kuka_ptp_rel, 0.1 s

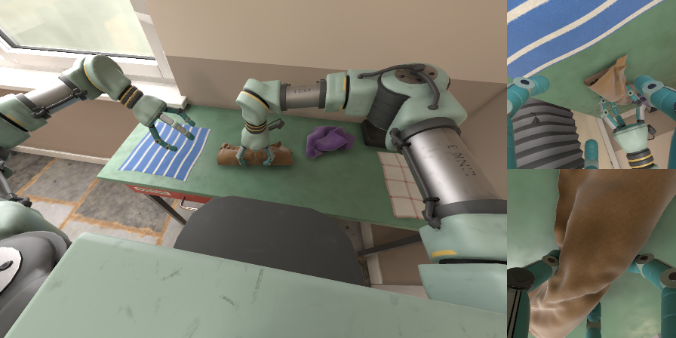R joints 94 2 -103 91 -117 91 52, 465 72 769, 7 1 -100, -98 -17 -7, 70, tips 0 -43 153, 36 24 147, -36 24 147. L joints 77 71 -76 99 -84 89 -3, 450 305 848, 1 -64 -76, 100 1 0, 103, tips 0 60 147, 51 -30 147, -51 -30 147. Torso joints 223. Base. Head 10 56. Camera 95 15 1247, 55 9 -83, 17 -99 0

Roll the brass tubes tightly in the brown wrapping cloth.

R: PTP_REL {A1 -0.10, A2 -0.02, A3 -0.06, A4 -0.04, A5 -0.06, A6 -0.07, A7 0.03}
R: GRIP(55.4)
L: GRIP(103.1)
